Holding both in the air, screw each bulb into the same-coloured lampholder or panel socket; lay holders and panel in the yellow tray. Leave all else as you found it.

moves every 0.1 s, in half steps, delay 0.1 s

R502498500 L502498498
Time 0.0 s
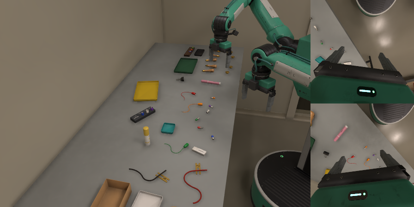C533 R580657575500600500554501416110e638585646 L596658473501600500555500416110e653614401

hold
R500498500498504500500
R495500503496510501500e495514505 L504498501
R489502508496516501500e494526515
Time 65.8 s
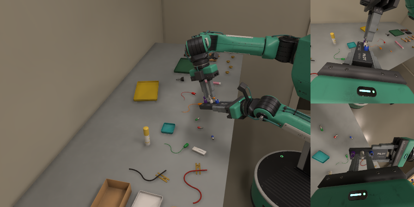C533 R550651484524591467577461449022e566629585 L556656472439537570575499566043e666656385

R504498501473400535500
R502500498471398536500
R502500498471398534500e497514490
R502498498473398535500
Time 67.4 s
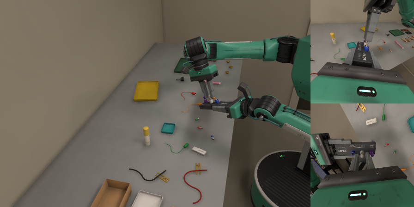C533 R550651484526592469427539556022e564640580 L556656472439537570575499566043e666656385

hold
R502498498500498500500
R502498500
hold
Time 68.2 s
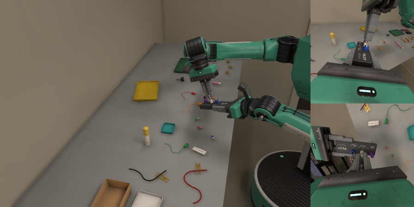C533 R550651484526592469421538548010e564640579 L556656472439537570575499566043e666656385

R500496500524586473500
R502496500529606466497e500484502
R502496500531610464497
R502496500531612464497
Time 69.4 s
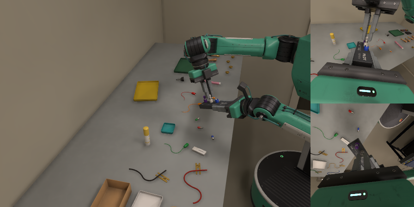C533 R550651483525592469592487537009e565632583 L556656472439537570575499566043e666656386

R502496502531612464500
R504496503531610464500
R504494501531610464500e502478500
R504496501531612464500
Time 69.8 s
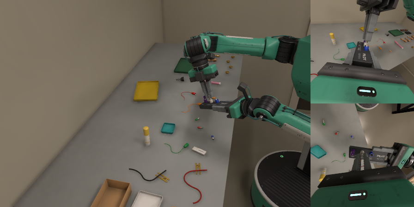C533 R550651484525592470575462446009e565629584 L556656472439537570575499566043e666657386

R504496501531610464500
R504496501529610464500
R502496500529612464500e502478498
R504496501529612464500
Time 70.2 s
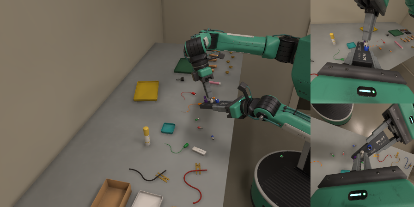C533 R550651484525592470512466407009e566625584 L556656472439537570575499566043e666657386

R504494501531610464500
R504496501531610464500
R502496500531612466500e504476499
R502496500529612466500
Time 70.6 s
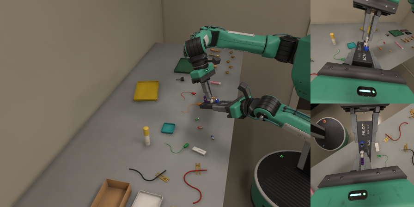C533 R550651484526592470427498432009e567621585 L556656472439537570575499566043e666657385

R504494501527604467500
R504496501517566478500
R502496500
hold
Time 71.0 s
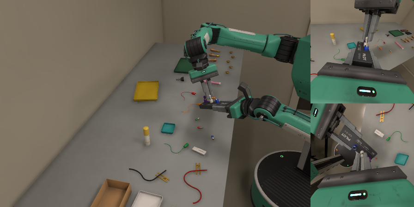C533 R550651484525592469403525495009e567618586 L556656472438537570575499566043e666657385

hold
R502496500500498502510
R502496500497488506500
R502496500488452516500e497502492
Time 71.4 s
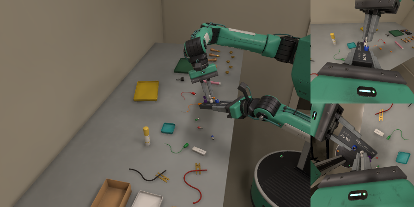C533 R550651484525592469403525496015e567618586 L556656472438537570575499566043e666656385

R504498499478416527500
R504498499473400533500
R504500499471396534500
R502498500471394534500e495516491
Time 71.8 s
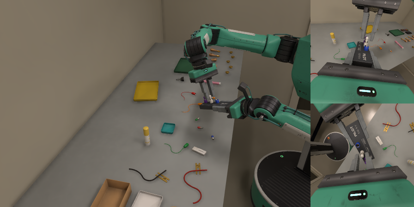C533 R550651484525592470411510456019e567620586 L556656472439537570575499566043e666656385

R504498501471394534500
R504496499471394534500
R504498499471394534500
R502498498473394535500e495518489
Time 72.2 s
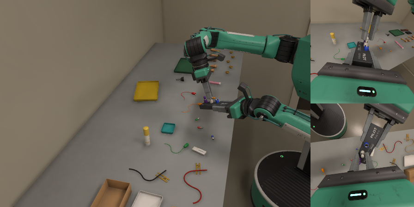C533 R550651484525592469468478408019e566624585 L556656472439537570575499566043e666656385

R504498499473396535500
R504498499471396534500e497514492
R504498501471394534500
R502498500471394534500
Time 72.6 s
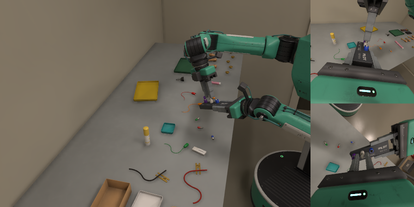C533 R550651484525592470555461426019e565627584 L556656472439537570575499566043e666656385

R502498498471394534500e496516487
R504498499471394534500
R504496499471394536500
R504498501471396536500e497514492
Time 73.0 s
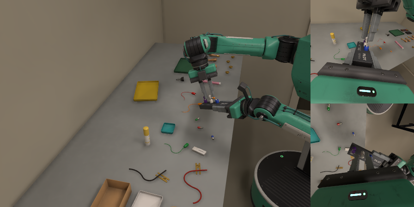C533 R550651484526592470596472496019e565631583 L556656472439537570575499566043e666656385

R502498500473396535500
R502498500473394535500
R504500499471394534500e497516490
R502498498471396534500
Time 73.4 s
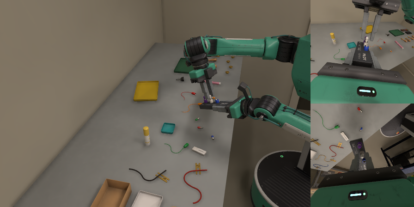C533 R550651484525592470573502568019e564634581 L556656472439537570575499566043e666656385

R504496501471394534500
R504498501471394534500e499514490
R502498498471394536500
R502498498471394536500
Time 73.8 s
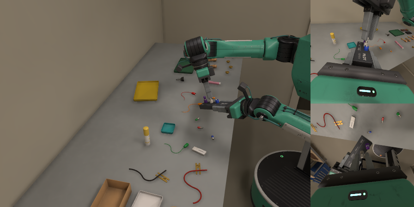C533 R550651484525592470503530595019e564637580 L556656472439537570575499566043e666656385

R504498499471394534500e499514492
R504498501471396534500
R504496501473402533500
R504498499483438520500
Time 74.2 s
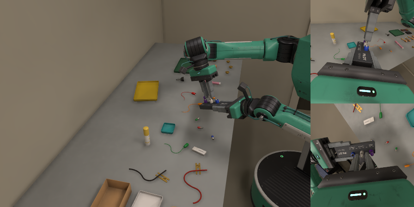C533 R550651484525592470430539560019e564640579 L556656472439537570575499566043e666656385

R502498498
R502498500500496502500
hold
R504498499500500500500
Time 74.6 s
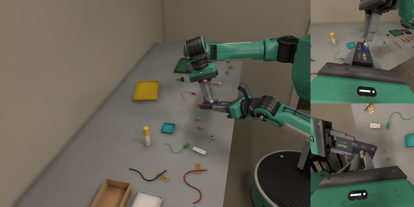C533 R550651484525592470413535535019e564641579 L556656472439537570575499566043e666656385

hold
hold
R502498500500504500487
R504498501503512496500e500492500 Le500504502
R504496501514546484500
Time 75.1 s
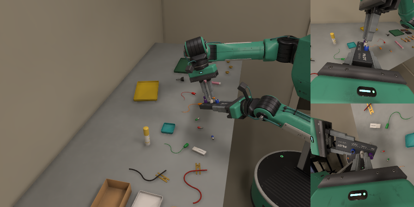C533 R550651484525592469414536537010e564641579 L556656472439537570575499566043e666656385

R504496501524582473500
R502498498529602468500
R502498500529606466500e499486504
R502498500529606466500
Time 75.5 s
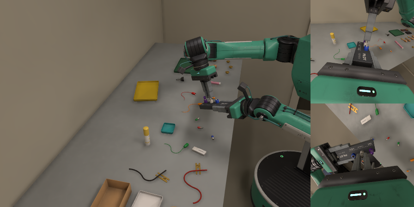C533 R550651483525592470458538582010e564639579 L556656472439537570575499566043e666656385

R504498501529606468500
R504498499529606468500
R502498498529604466500e500484502 Le500506502
R502498500529606466500
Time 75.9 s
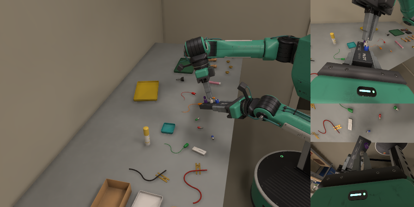C533 R550651483525592470537520591010e564637581 L556656472439537570575500566043e666656385

R502498500529604468500
R504498501529606468500
R502498500529606466500e502482502
R502498500529606466500 Le500500500
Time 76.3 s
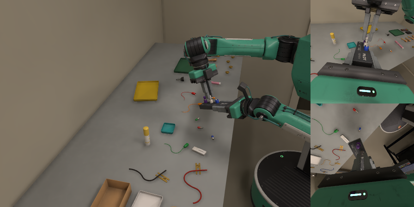C533 R550651483525592470587493549010e565634582 L556656472439537570575499566043e666656386

R502496500529604466500
R504496501529604468500
R504500501529606466500
R502498500529606466500
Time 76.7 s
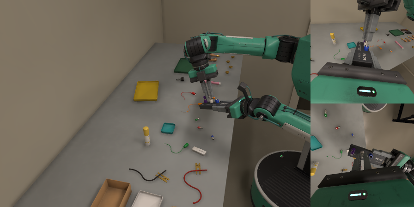C533 R550651483525592470586464463010e565630583 L556656472439537570575499566043e666656385

R502498500529604466500e502482500
R504498501529604466500
R504498501529604468500
R504498501531606466500
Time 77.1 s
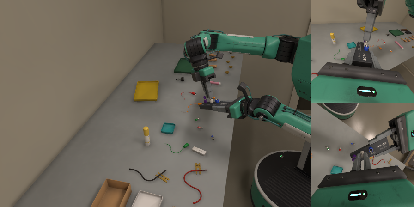C533 R550651483525592469534462414010e566626584 L556656472439537570575499566043e666656385

R502498500529604466500e502480498
R502498500529604466500
R504496501529604466500
R504498501531606466500
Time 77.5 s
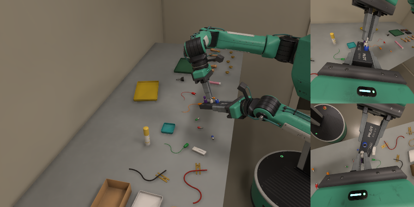C533 R550651483525592469447487416010e566623585 L556656472439537570575499566043e666656385

R504498501529604468500e504480501
R504498501529604468500
R502496500527598469500
R502498500517562480500
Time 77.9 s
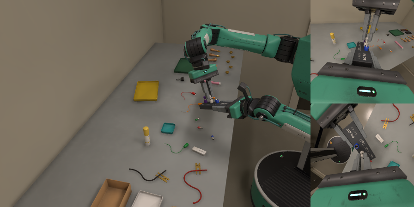C533 R550651483525592469404518476010e567619586 L556656472439537570575499566043e666656385

R502498500507524493500
hold
hold
R504498501500496500510
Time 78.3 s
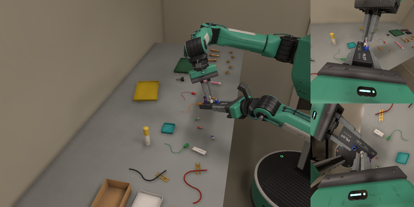C533 R550651483525592470403525496010e567618586 L556656472439537570575499566043e666656385

R504498501497486504500e499498494
R502498500488452516500
R502496498478418527500
R504498499473398533500e495522493
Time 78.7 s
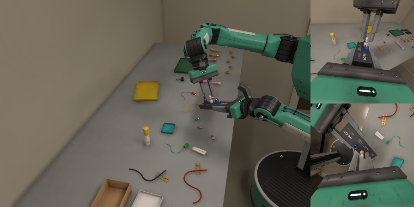C533 R550651484525592470405516472020e567618586 L556656472439537570575499566043e666656385

R504498499471396534500
R504498501471394534500e495516491
R504498501471394534500
R502498498471396534500
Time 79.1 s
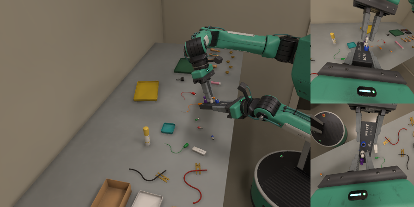C533 R550651484525592470443489419020e566622585 L556656472439537570575499566043e666656385

R502498498471394534500e495516489
R504498499471394534500
R504496499471394534500
R504498501473394535500
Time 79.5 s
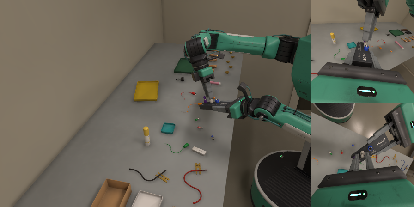C533 R550651483525592469529463412020e566626585 L556656472439537570575499566043e666656385

R502498498473394535500e496516487
R502498498471394534500
R504496499471394534500
R504500501471396534500e497516492
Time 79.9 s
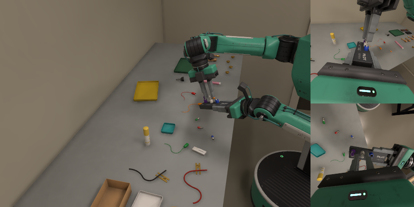C533 R550651483525592470588465467020e565630583 L556656472439537570575499566043e666656385

R504498501471396534500
R502498500471394534500
R504498499471394534500e497512490
R502498498471396534500
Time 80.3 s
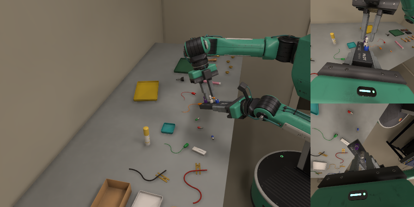C533 R550651484525592470593486535020e565633582 L556656472439537570575499566043e666656385

R502496500471396536500
R504498501471396536500
R504498499471394534500e497512490 Le498506502
R504498499473394535500
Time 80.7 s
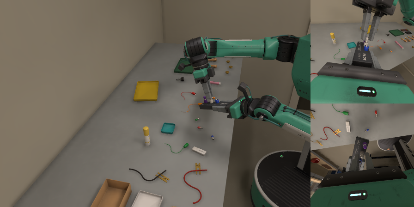C533 R550651484525592469532522592020e564636581 L556656472439537570575499566043e666656385

R502498498473396535500
R502496498471396534500e499514492
R504498501471394534500
R504498501471394534500
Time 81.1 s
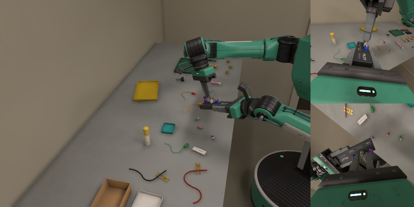C533 R550651483525592470454539580020e564639580 L556656472439537570575499566043e666656385

R504498499473402533500e499510492
R502498498483438520500
R502496500493476507500
hold
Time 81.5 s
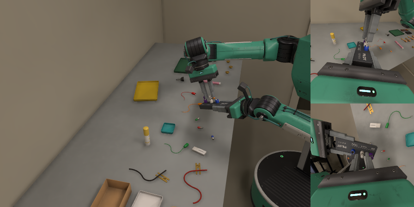C533 R550651483525592470414535536020e564640579 L556656472439537570575499566043e666656385

hold
R504498499500504500481
R504498499505514497500
R504498501514548486500
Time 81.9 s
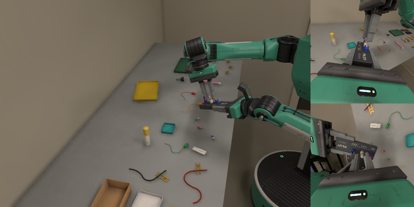C533 R550651483525592470414536536020e564641579 L556656472439537570575499566043e666656385

R502498500522582473500
R502498500527602467500e500488502
R502498500529604466500
R504498501531606466500
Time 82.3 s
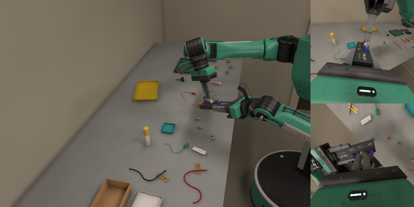C533 R550651483525592469458539582009e564639580 L556656472439537570575499566043e666656385

R504498501531606466500e500486500 Le498504502
R504498501529606466500
R504498501529604468500
R502496500529604466500e500482498 Le500504502
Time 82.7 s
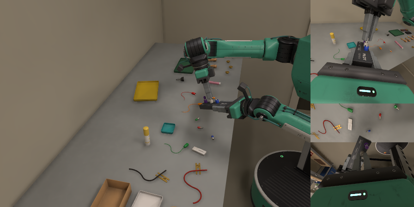C533 R550652483525592469528524593009e564637581 L556656472439537570575499566043e666656385

R502498498531604466500
R504498501529604466500
R504498501529604466500e500484498
R502498500529606466500
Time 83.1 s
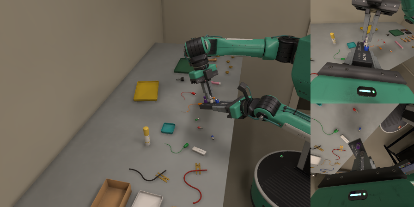C533 R550651483525592469591489540009e565634582 L556656472439537570575499566043e666656385

R502498500529606466500
R504498501529604466500
R504498501529606466500e502480502
R504498501529604466500
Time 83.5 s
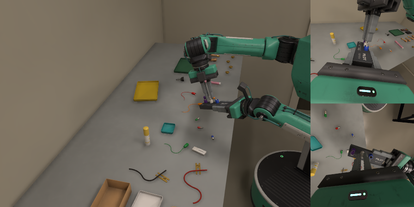C533 R550652483525592470586465463009e565631583 L556656472439537570575499566043e666656385

R504498501529606466500
R502498500529604466500
R502498500529606466500e502484500
R504498501529606466500
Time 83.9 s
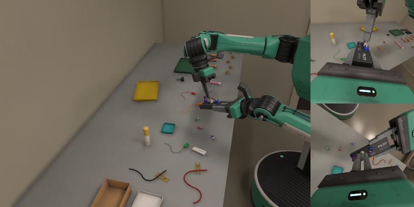C533 R550652483525592470525464410009e565627584 L556656472439537570575499566043e666656385

R504496501529606468500
R504498501529606466500e502482498
R502498500529604466500
R502498500529606466500
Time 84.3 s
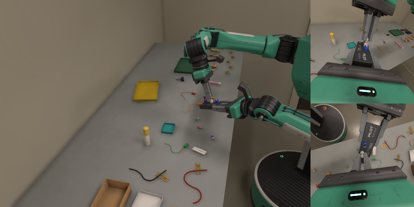C533 R550652483525592470456483412009e566623585 L556656472439537570575500566043e666656385

R502498500529606468500e502480498
R504498501529606468500
R502496500529598470500
R502498500519564480500
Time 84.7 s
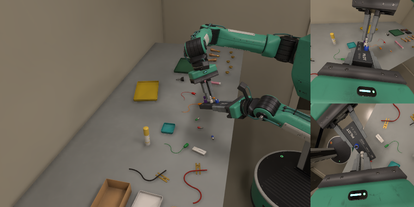C533 R550652483525592469407515468009e567619586 L556656472439537570575500566043e666656385

hold
hold
hold
R504498501500498502510
R504498501497488506500
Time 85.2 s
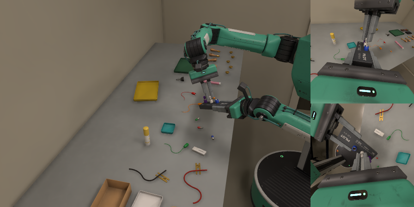C533 R550652483525592470403525496009e567618586 L556656472439537570575499566043e666656385

R502498500486452516500e497508493
R502498498476414527500
R504498499471396534500e495516491
R504498499471390536500
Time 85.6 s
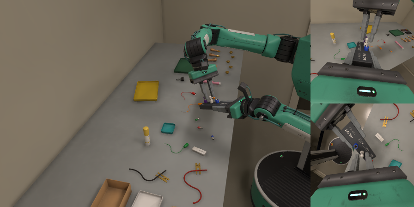C533 R550652483525592469408513463019e567620586 L556656472439537570575499566043e666656385

R504496501471390536500
R504498499471390536500
R502498498471392536500e495514489
R502498498471392534500
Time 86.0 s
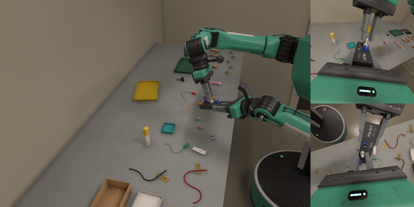C533 R550652483525592470453484413019e566624585 L556656472439537570575499566043e666656385

R504496501471392534500
R504498501471392534500
R502498498471390536500e496514487
R504498499471390536500
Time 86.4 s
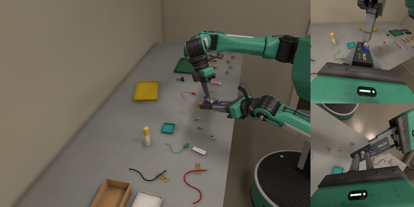C533 R550652483525592470533462413019e565628584 L556656472439537570575499566043e666656385

R504498499471390536500
R504498499471392536500e497518492
R502498500471392534500
R502498500471392534500
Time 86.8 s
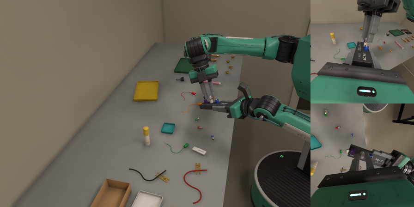C533 R550652483525592470591467474019e565631583 L556656472439537570575499566043e666656385

R504498499471392536500e497516490
R504498499469392536500
R504498501471392536500e497512490
R502498500471392534500
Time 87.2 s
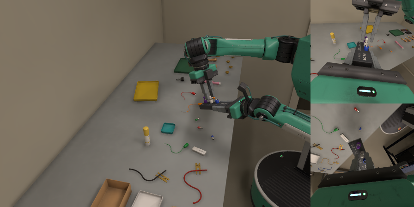C533 R550652483525592470585494552019e564634582 L556656472439537570575499566043e666656385

R502496498471390536500
R504498499471392536500e497512490
R504498499471392536500
R504498501471392534500
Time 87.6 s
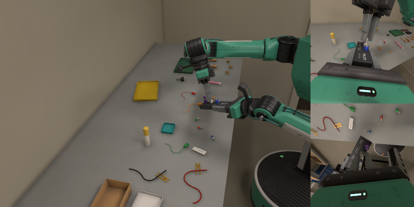C533 R550652483525592470520525595019e564637580 L556656472439537570575499566043e666656385

R504500501471392534500e499516492
R502498500471398532500
R502496498481434521500
hold
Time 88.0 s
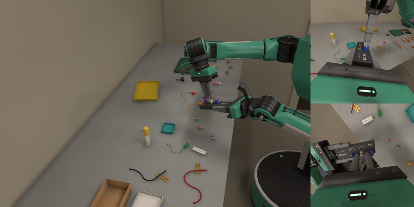C533 R550652483525592470443539572019e564640579 L556656472439537570575499566043e666656385

R502498500500496502500
R504498501
hold
R504498499500502500487
R502498500500504500500
